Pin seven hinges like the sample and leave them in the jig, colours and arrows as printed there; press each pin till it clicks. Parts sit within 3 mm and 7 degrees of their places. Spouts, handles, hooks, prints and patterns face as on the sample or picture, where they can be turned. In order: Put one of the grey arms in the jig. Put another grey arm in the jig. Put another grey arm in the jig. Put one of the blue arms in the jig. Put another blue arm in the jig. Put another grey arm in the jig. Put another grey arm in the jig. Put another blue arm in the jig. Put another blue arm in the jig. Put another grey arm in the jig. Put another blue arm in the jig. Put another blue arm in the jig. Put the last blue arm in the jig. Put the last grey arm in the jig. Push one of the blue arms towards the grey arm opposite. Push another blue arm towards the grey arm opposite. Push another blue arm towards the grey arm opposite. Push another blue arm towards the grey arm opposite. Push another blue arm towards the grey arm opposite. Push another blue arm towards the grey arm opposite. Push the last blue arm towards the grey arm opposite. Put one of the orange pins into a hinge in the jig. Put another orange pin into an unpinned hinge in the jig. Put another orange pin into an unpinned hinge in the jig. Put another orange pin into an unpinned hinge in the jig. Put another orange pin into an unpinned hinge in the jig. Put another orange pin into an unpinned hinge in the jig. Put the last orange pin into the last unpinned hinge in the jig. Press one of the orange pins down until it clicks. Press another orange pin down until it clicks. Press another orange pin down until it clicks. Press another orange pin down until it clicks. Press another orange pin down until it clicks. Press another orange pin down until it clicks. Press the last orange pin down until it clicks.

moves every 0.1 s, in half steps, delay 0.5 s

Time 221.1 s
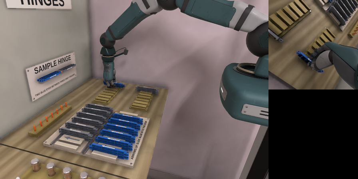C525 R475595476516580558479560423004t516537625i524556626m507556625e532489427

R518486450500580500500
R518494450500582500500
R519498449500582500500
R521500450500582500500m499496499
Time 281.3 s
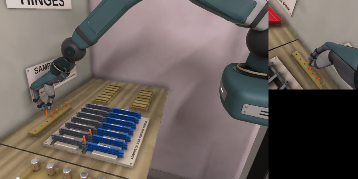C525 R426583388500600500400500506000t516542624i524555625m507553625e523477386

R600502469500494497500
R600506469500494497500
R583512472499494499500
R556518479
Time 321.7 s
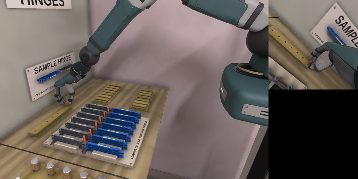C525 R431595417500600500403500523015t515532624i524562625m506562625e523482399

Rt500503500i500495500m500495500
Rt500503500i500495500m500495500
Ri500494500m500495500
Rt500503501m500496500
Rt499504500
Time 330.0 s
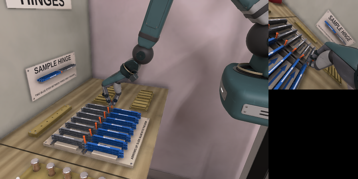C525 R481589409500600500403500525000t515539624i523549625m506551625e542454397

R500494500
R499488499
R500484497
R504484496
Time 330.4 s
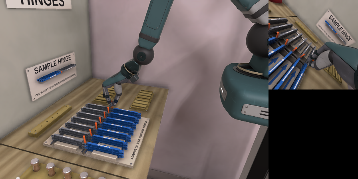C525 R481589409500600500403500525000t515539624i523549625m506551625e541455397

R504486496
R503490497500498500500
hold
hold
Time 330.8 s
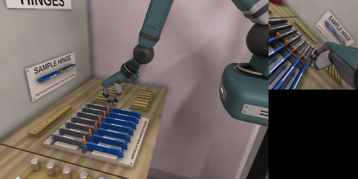C525 R481588409500600500403500525000t515539624i523549625m506551625e542454397

hold
hold
hold
hold
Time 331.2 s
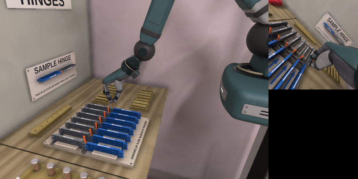C525 R482585408500600500403500525000t515539624i523549625m506551625e545452396

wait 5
R500510500
R499518501
R499518501
R499510501
R500504500
R500502500
hold
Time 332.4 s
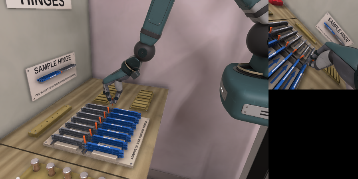C525 R482586408500600500403500525000t515539624i523549625m506551625e544452396

hold
hold
hold
R500502500
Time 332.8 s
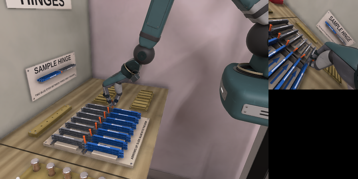C525 R482589408500600500403500525000t515539624i523549625m506551625e542454396

R499504501
R500506503
R500506503
R500504500
R501502499
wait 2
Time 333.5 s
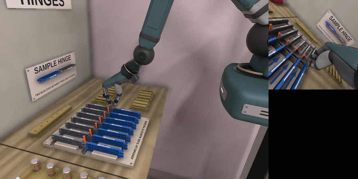C525 R481589408500600500403500525000t515539624i523549625m506551625e542454396

hold
R501502499
R501504499
R500506500
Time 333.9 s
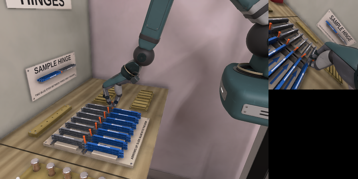C525 R482590408500600500403500525000t515539624i523549625m506551625e541455397

R500506500
hold
hold
R500502500
hold
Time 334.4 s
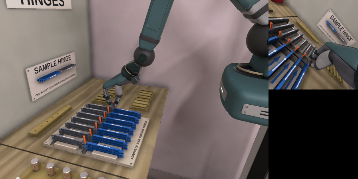C525 R482590408500600500403500525000t515539624i523549625m506551625e541455397

hold
Rt500498500i500502500m500503500
Rt500494500i501508500m500508500
Rt500492501i501512501m500511501
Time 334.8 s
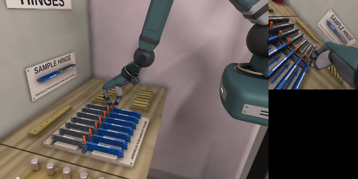C525 R482591408500600500403500525000t515539624i523549625m506551625e540456397

Rt500492501i501511500m500509501
Rt499493501i500507500m500505500
R501502501t499494501
R501502501500500500500
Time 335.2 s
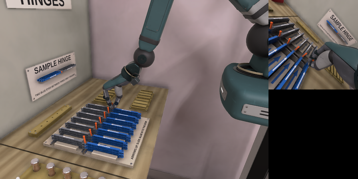C525 R482591408500600500403500525000t515539623i523550625m506552625e540456397

hold
hold
R500500500
R500492500
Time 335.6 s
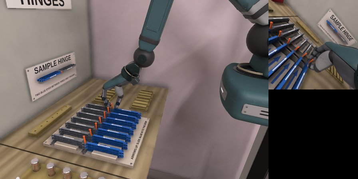C525 R482591408500600500403500525016t515532624i524562625m506563625e540456397

R499482501
R499472501t500501500
R500470500500500503500t500502500
R503478500503500514500
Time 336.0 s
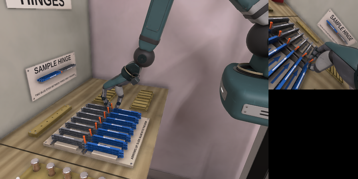C525 R482591408500600500403500525019t515530624i524563625m507563625e540456397

R506488500506500528500
R507492501508500532500
R507494501506500528500
R504496501503500517500
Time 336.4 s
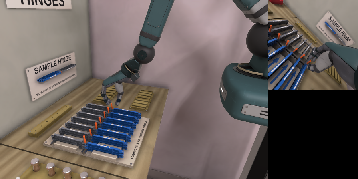C525 R482587408500600500403500525019t515529625i524563625m507563625e543453396

R501498501502500507500
hold
hold
Rt501501500
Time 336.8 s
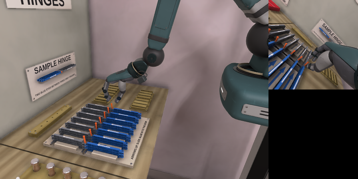C525 R482584408481598505405481525018t515530625i524563625m507563625e544453396

Rt515507499i501513502m500505502
Rt539523491i503537499m500529506
Rt548540476i503561486m500560498
Rt534552462i501562472m498570483
Rt503553457m498556474
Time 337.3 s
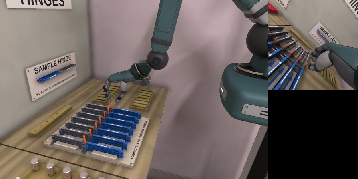C525 R482583408476597506406476524018t515530625i524563625m507563625e542454397

Rt490535471i499518484
Rt491514489i499503497m499507494
Rt499498502i497493507m499493506
Rt497486510i491463525m499455520
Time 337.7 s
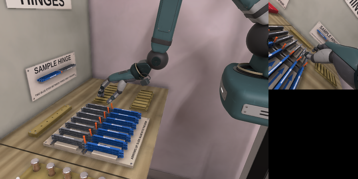C525 R482583408476597506406476524037t562559610i527614620m507609629e542454397

Rt488472513i491430527m500412501
Rt475461507i494426515m502410463
Rt468458496i500445501m502446453
Rt477470493
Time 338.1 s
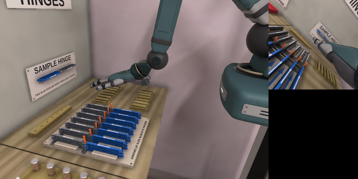C525 R482583408476597506406476524028t560601575i526640600m505648608e542454397

Rt487485494i500493498m501497491
Rt493494496i500497499m500499494
R500502500t497498498i500497499m500500495
R497510500
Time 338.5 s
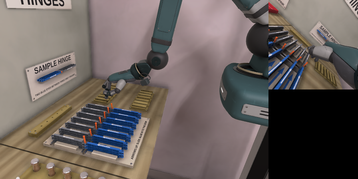C525 R482584408476597506406476524000t541569588i516564628m505549597e542454397

R494516500t499499499
R496516499t499500499
R499510499
R501508501t499500500
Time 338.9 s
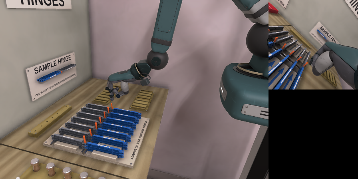C525 R482584408476597506406476524000t523545581i517549625m506543577e542454397

R501510501
R503514500
R503520500
R501524501
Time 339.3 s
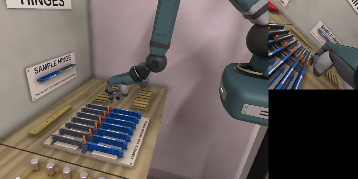C525 R482586408477597506406476524000t522544580i517547624m506543575e540456397

R501522501i500503501
R503524500
R500526500i499504501
R500522500
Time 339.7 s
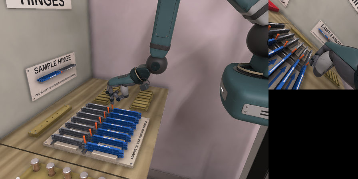C525 R482588408476597506406475524000t521544580i517546624m506543575e539457397

R501518501
R503520500
hold
hold
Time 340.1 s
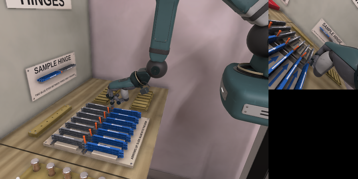C525 R482592408476597506406475524000t521544580i518546624m506543575e536460398

R503508500i499505502
R503500500
R500490500i499506502
R499480499
R496464487500496500500i499503501
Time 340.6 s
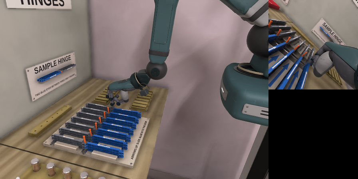C525 R482593408475597506406474524000t521544580i518545624m506543575e535462398

R491458472500492500500i500498499
R485474463500490500500i501497499
R485500463500490500500
R488512475i500498500
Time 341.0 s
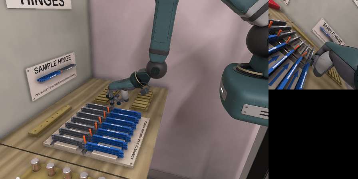C525 R482592408476597506406476524000t521544580i517549625m506543575e536460398

R497512489
R503510494i500499500
R503510497
R503514497
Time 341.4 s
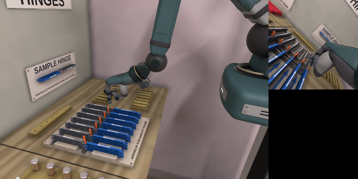C525 R480585403476597505405476520000t521544580i517549625m506543575e541455394

R501518499i500501500
R501522499
R501522499
R503524500i499504501
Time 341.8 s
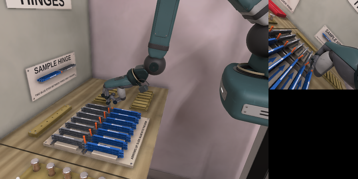C525 R479587400476597504405475518000t521544580i517546624m506543575e538457393

R503526500i499505502
R500522500i499505502
R500520500i499504501
Ri499500500
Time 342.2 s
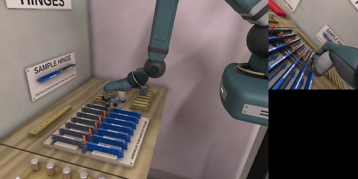C525 R479590400476597504405475518000t521544580i518546624m506543575e536459393

R500520500500500497500i500499500
hold
hold
R501510501i500502500
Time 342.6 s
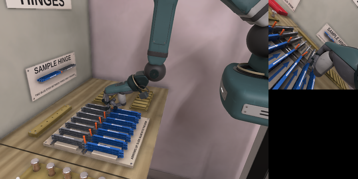C525 R480592400475597504405475518000t521544580i517549625m506543575e534462394

R503500500
R501490501i500501500
R501480499i500501501
R496464487500496500500i500500501
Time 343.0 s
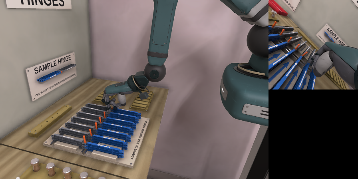C525 R479592400475597504405474518000t521544580i517547624m506543575e534462394

R490458473500492500500i500498500
R488474463500490500500i500499500
R487500462500490500500
R490512473
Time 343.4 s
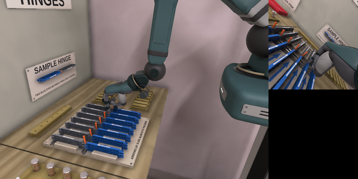C525 R480592400476597504405476517000t521544580i517548624m506543575e535460393

R496512487
R501508496
R501510499
R501514499500500500500
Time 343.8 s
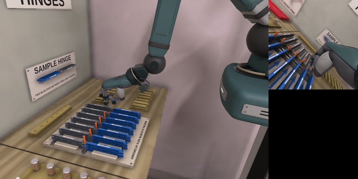C525 R478585395476597504404476513000t521544580i517547624m506543575e540455390

R501518499
R501522499
R500522500
R500524500
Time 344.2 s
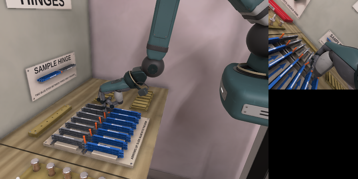C525 R477587391476597503404476511000t521544580i517548625m506543575e538457389

R500524500
R500520500
R503520500
hold
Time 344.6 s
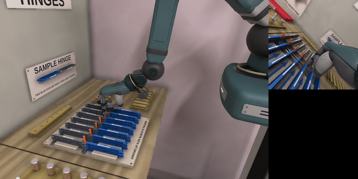C525 R477590391475597503404475510000t521544580i517547624m506543575e535459389

hold
R501510501i499502501
R504500501
R501490501i499503501
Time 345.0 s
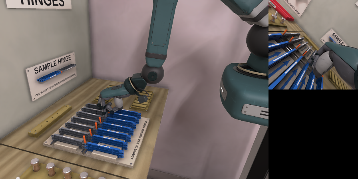C525 R477592391475597502404475510000t521544580i518546624m506543575e533462389

R500480500
R494464486500496500500
R490458470500492500500i500499500
R487474459500490500500
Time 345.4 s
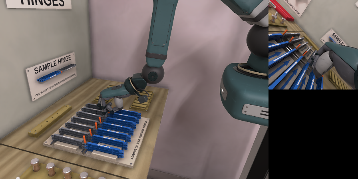C525 R477592391475597502404475510000t521544580i517547624m506543575e533462389

R485500458500490500500
R490512473
R497512489
R501508499
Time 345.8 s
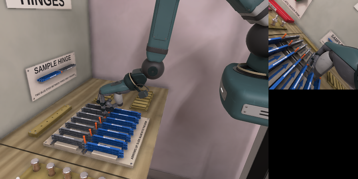C525 R477587389476597502403476509000t521544580i517549625m506543575e537458388

R503510500
R503514500
R503520500
R503524500i500499500
